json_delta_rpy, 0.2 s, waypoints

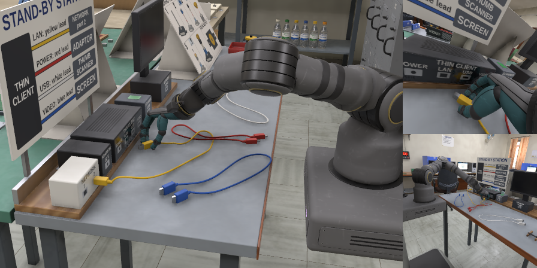R 552 -127 14, 31 25 -92, 77 -64 9, 23, tips 13 21 105, 18 57 106, 3 58 105. Base. Camera 253 924 552, 14 -89 -43, -99 -17 2

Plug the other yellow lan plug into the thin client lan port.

{"arm": {"position": {"x": -0.2, "y": -0.5, "z": -2.1}, "rotation": {"roll": 0.0, "pitch": 0.1, "yaw": 0.0}, "grip": 0.16, "thumb": {"thumb_x": -0.1, "thumb_y": 4.8, "thumb_z": 0.0}, "index": {"index_x": 0.0, "index_y": -7.0, "index_z": -1.0}, "middle": {"middle_x": 0.0, "middle_y": -3.9, "middle_z": 0.0}}, "base": {"forward": 0.2, "left": 0.0, "turn_left": 0.0}}
